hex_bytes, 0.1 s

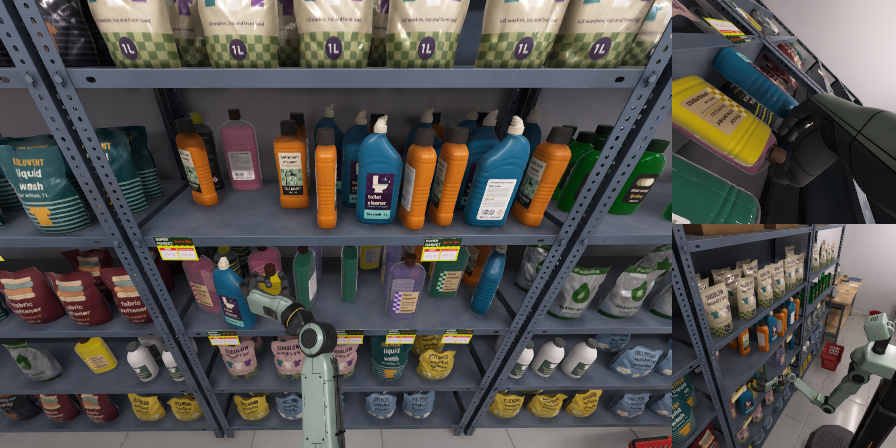R -198 542 583, -16 -4 99, -99 0 -16, 52, tips 20 20 148, 31 92 150, 9 92 150, -13 49 80. Base. Head 0 31. Camera 1512, 0 52 85, 100 0 0

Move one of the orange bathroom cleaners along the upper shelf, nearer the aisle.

7FB81D7608008008008B5800800800800800800800800800800800800800800800800800
